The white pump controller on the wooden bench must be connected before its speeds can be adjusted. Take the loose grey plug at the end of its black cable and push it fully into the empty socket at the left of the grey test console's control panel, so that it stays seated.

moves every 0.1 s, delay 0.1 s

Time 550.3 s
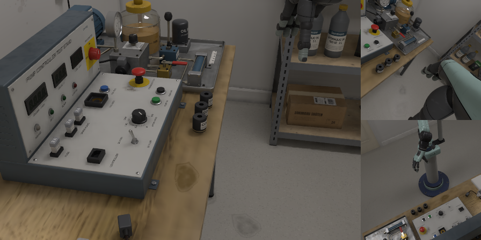C534 R558572424486599500489498599096t515488623i521606624m504606625r487607622l472604602e650496350

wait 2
Ri501500500r500489501l500498501
Ri502500500m501500500r500458494l502476507
Ri502500500m502500500r502437467l506446496
Rm502500500r503449447l507439468
Rr502477457l505461455
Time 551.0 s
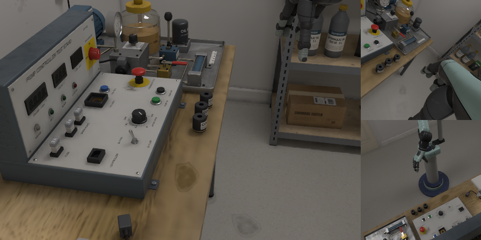C534 R558572424486599500489498599096t515488623i523605624m505606625r488550603l476563606e650496350

Rl501489465
Rr500500496l500500486
Rt500501500i501499500m500499500r500501495l500501494
R499502499500498500500t500512501i500485501m500488500l501501496
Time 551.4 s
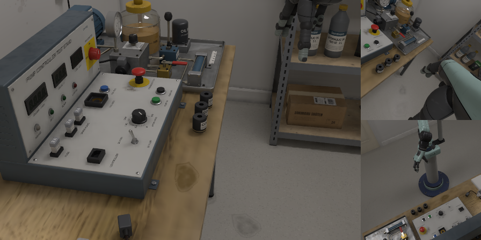C534 R558572424486599500489498599096t515488623i523605624m506606625r490540569l478538562e650496350

R497505498501495500500i500485501
R493511495502489500500t500514501i500487500m500488500r500500499
R488517492503483500500t500512500i500490500m500488500
R482524488504476500500t500506500i500495500m500489500
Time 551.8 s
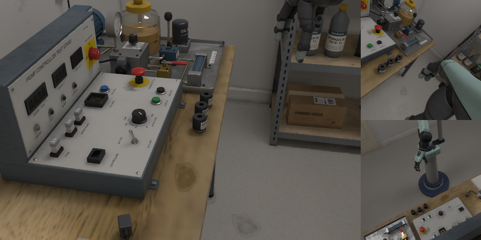C534 R556575423487599501479496598070t515504625i523587625m506591625r490540566l479539560e650496350

R476528484505470500500t500506500i500496500m500495500
R472531482506467500500t500502500i500499500
R470532480506466500500t500508500i500496500m500498500r500500499l500500499
R468531478506467501500t500499500i500499500m500499500r500499500l500499500
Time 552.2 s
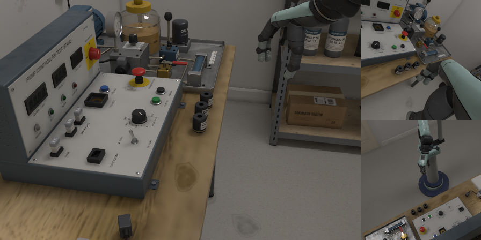C534 R547585417487599502445491583059t515510624i523583625m506585625r490540566l479539559e647497353

R466530477507467502500t500506500i500496500m500496500r500500499l500500499
R464529475507468502500t500498500i500501500m500499500r500500501l500500501
R462529474508468502500t500499500
R459527473508470503500
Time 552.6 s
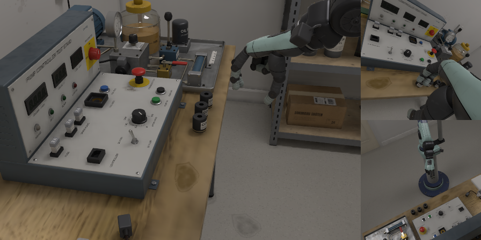C534 R536594410485599504420485559055t515512624i523582625m506582625r490540566l479539559e641499360

R457527472507471503500
R455526470507472503500r500500499
R454526469507473504500
R452525467507474504500
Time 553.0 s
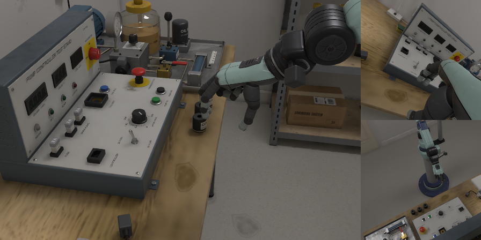C534 R521603401480598507406479526057t515510624i523583625m506583625r490540566l478539560e633505374

R450525467506476504500
R448525465505478504500
R446525464504480505500
R446526464504482505500
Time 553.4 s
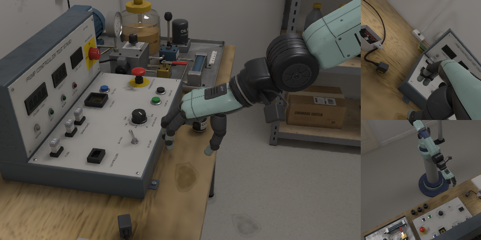C534 R504612389474596508403474497058t515510624i523583625m506583625r490540566l478539560e620516387

R446526465503485505500
R451525467502488504500
R458523471501491503500
R469519479500494503500
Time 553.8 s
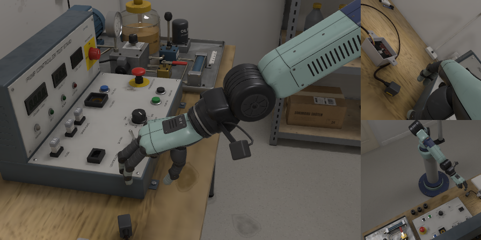C534 R485620377468595506407470479058t515510624i523583625m506583625r490540566l478539560e605529391

R478514486
R488509492
R494504496
hold
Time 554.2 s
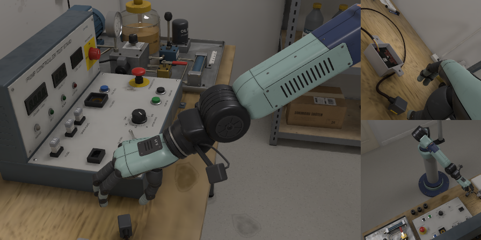C534 R478625372466594505408468476058t515510624i523583625m506583625r490540566l478539560e600534391

hold
hold
R500504501t500505500i500495500m500495500
R500509501
R500519501i500495500m500495500
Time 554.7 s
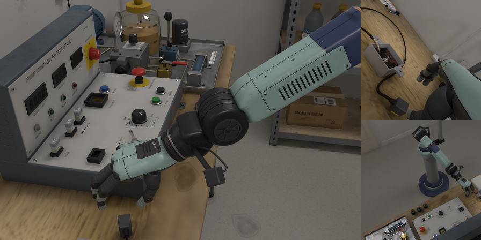C534 R478627372466594505408468476051t515514625i523579625m506579625r490540566l478539560e599535391

R500526500t500504500i500495500m500495500
R500530500t500504500
R500529500t500499500i501500500m500499500
R500522500t500506499i500497499m500497499l501500499
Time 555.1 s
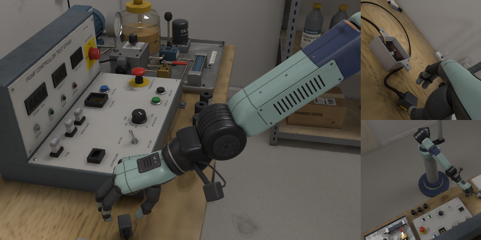C534 R478636372466594505408468476043t515517625i524575625m506575625r490540566l478539560e596539390

R500516500t500502500i500499500m501500500
Rt500506499i500497499m500497499
Rt500499500i500501500m500501500
Rt500499500
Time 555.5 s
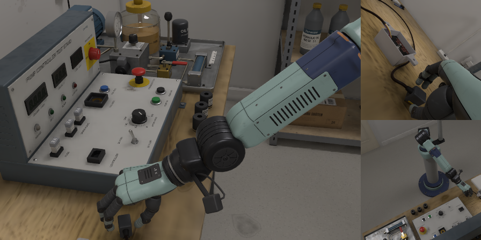C534 R478640372466594505409468476038t515521624i524574625m506573625r490540566l479539559e594540390

Ri500501501
hold
Rt500505500i500495500m500495500
Rt500512500i500488500m500489500
Ri500488500m500489500
Rt500502500i500498500m500499500
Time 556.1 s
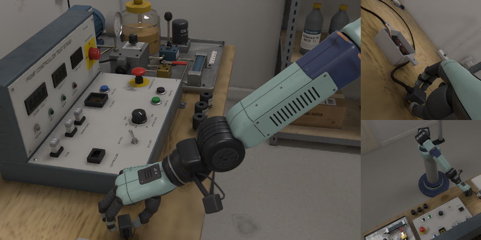C534 R478640372466594505408468476023t515528624i524565626m506566625r490540566l479539559e594540390

Rt501510497i499496498m500497498r500500499
Rt503524491i498490496m500490495r500500497l500500498
Rt504536484i497482493m499483492
Rt504533485m499484493r500500497l501500497
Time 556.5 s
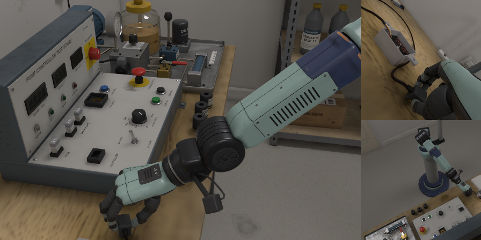C534 R478640372466594505408468476019t515531623i523565625m506565624r490540563l479539558e594540390

Rt504533485i498481493m499483493r500500497
R500497501l501501498
R500494503r500500497l500500498
R501490508i498483494l500500498
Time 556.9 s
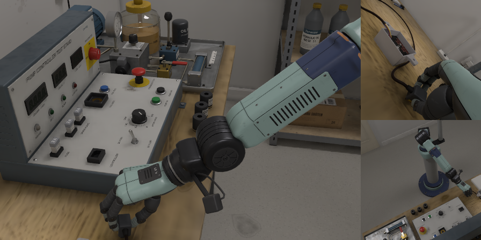C534 R478639373466594505408468476018t515530624i524564625m506564624r490540560l479540555e594540390

R502488514t504533485m499485494r500501497l500500498
R503487521t504532486i498484495l500501498
R504487525t503531487i497485495r500501498l500501498
R503489523t503530487m499486494r500501498
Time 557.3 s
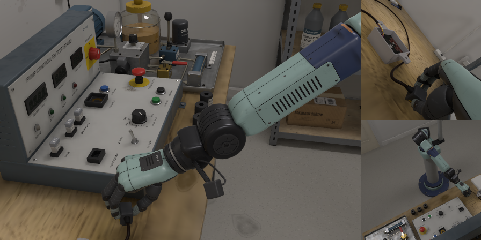C534 R479635379466594505408468476018t515530624i524564625m506564624r490541558l479540552e599541397

R502492517t503529488m500487495l500501499
R501496509t503528488i499486495r499501499
Rt503528489r499502499l500501499
hold
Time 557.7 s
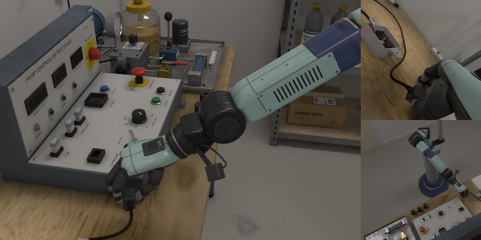C534 R479633383466594505409468476019t515530624i524564625m507564624r490542556l478542551e602543402

Rt503527489i498487496
Rm498488495
R500499500t502526490
R499495502500501500500
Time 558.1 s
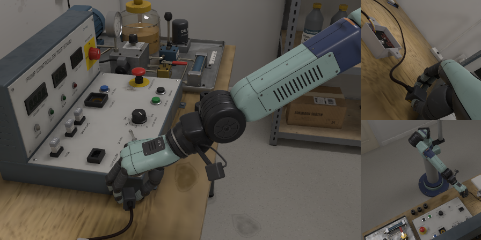C534 R479633383466594505408468476019t515530624i524564625m506564624r490543556l478542551e602543402

R496489505500503501500
R491479511499507501500
R486470518499510501500
R478466529499514500500
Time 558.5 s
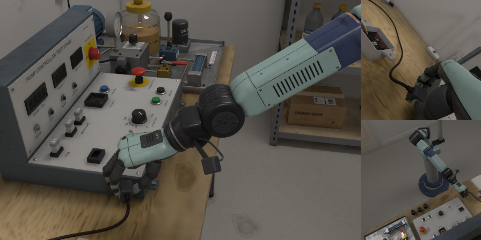C534 R477627386465594506407467482019t515530624i523564625m505564624r490543556l478542551e602539398

R472467537500516500500
R467475542501518499500
R466484543503519498500
R469494538505518497500
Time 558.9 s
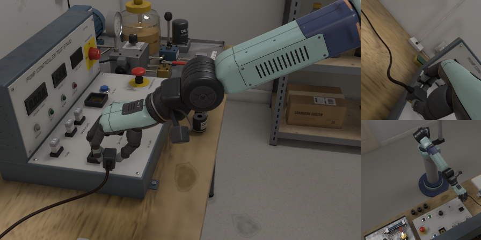C534 R467618400469594513405468501019t514530624i523564625m505564624r490543556l478542551e595537388

R475500531507515497500
R482503521506511497500
R489504513505508498500
R494503507
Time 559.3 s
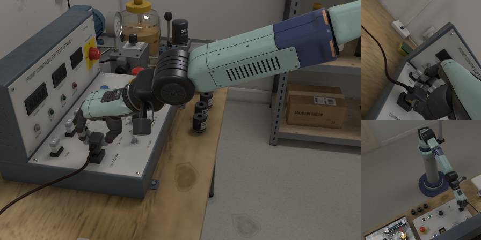C534 R460618410475594523405471513019t514530624i523564625m505564624r490543556l478542551e586542378

hold
R499500501501501500500
R500500500
hold
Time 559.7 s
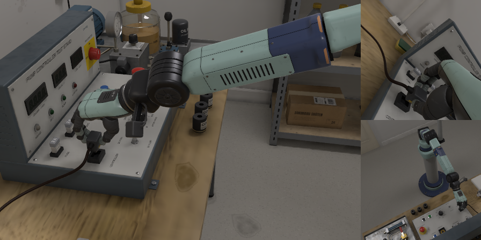C534 R459619410476594525405471515019t514530624i523564625m505564624r490543556l478542551e585542376

hold
R500503499
R500506499500500501500
R500508499
R500508499
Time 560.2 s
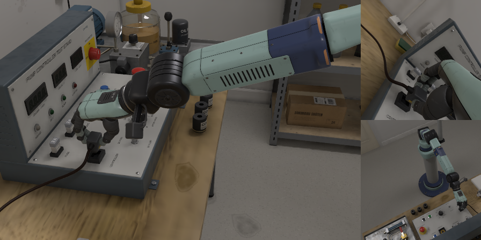C534 R459620410475594525405471515019t514530624i523564625m505564624r490543556l478542551e585543375

R500505498
hold
R501501498
R501501499499500500500
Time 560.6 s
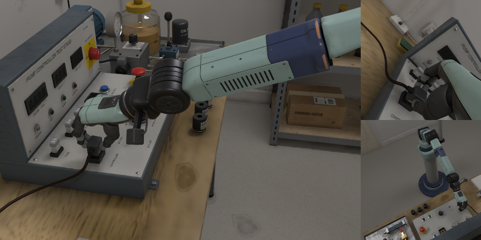C534 R459621410475593525406471515019t514530624i523564625m505564624r490543556l478542551e584543374

R500503500496500498500
R499504502493500497500
R498505504491500495500t504527490
R498506504491500495500
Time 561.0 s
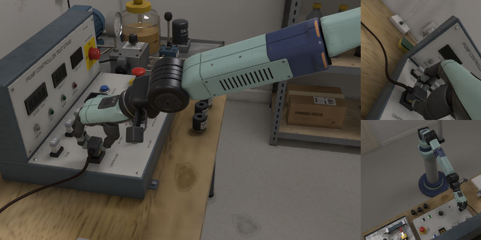C534 R459622410477595521405473516019t514530624i523564625m505564624r490543556l478542551e585545380

R498505504493500496500
hold
R500505501
Rt505528489m500487495
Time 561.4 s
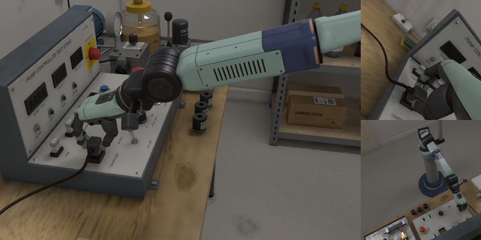C534 R459622410481597514404478518019t514530624i523563625m505564624r490543556l478542551e585549384

hold
R500506500t505532487i498485495m500485494
R500508500500500499500t506534484i498484494m500484493
R499511500500500498500t506535484i498483494
R498514500
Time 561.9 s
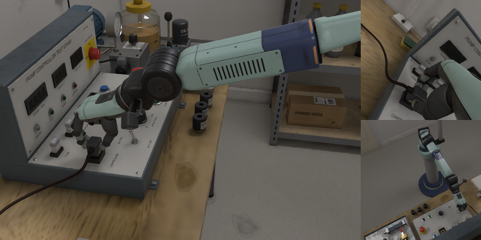C534 R459622411481597514404479518018t514531623i524563625m507564624r490543556l478542551e585549384

R498516500500501497500e495512502
R499516500m498483493e496511502
R499517500e496510502
Re497507501
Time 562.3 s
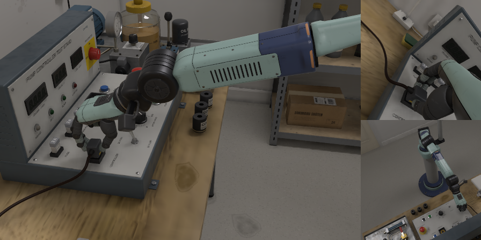C534 R458624411483598514404481519018t514530623i524563625m507564624r490543556l478542551e584551384

hold
R500509500
R500504500
R500500500
R500498500
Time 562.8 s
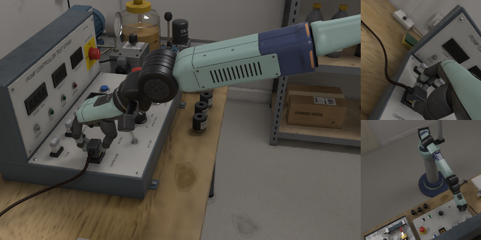C534 R458624411484598514404481519018t514530624i524563625m507564624r490543556l478542551e584551384

R500497500
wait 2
R500499500t504527489i498487495m499487494
Rt501510498i499496499m500495499
Rt500499500i500501500m500501500
R500498500t500497500i500503500m500503500
R501496500t500496500i500505500m500505500
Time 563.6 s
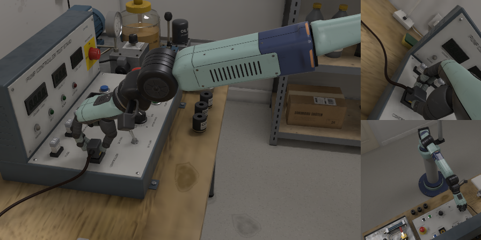C534 R458623411484598514404481519023t514528624i524565625m507566625r490543556l478542551e584551384

R501492500t501483500i500517500m500517500r500498504l500498504
R502485499t501477500i500523500m499522500r500499504l500499503
R503479499t501482500i499518500m499516500r500498507l501498506
R507472499500499503500l501500503
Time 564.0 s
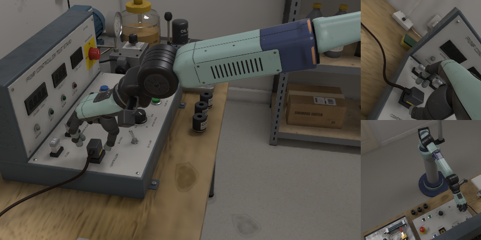C534 R459620411483598514404481519059t515510624i524584625m507585625r490542559l478540554e586548384

R511469498499499505500r500500504l500500503
R515467498499499507500r500500502l500500502
R516471497499500507500r500500502
R515478497
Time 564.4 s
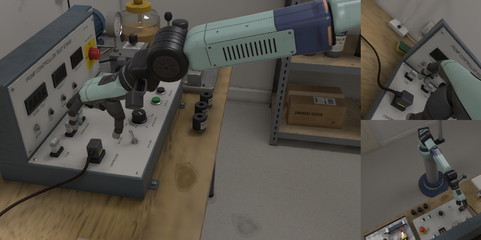C534 R462609410478597513405475518068t515505624i523588625m506588625r490541564l478540558e592538385

R511486498500500503500r500500502l501500501
R506493499
hold
Rl500499501
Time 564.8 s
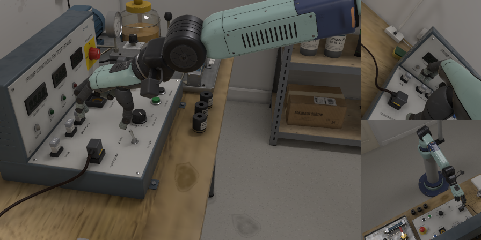C534 R466604409474596513406472518068t515505624i523588625m506588625r490541566l479540559e596534384

hold
hold
hold
hold
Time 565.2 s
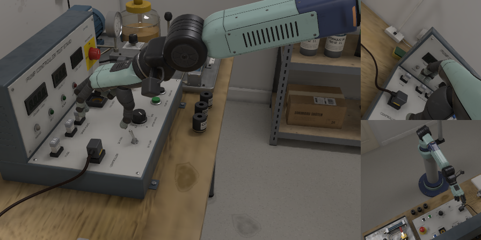C534 R466604409474596513406472518068t515505624i523588625m506588625r490541566l478539560e596534384

hold
hold
hold
hold
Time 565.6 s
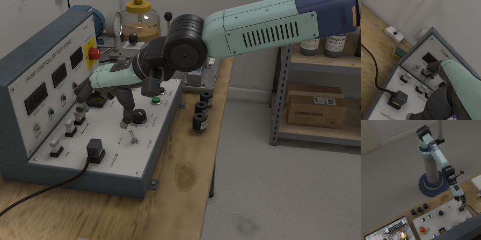C534 R466604409474596513406472518068t515505624i523588625m506588625r490541566l478539560e596534384

done
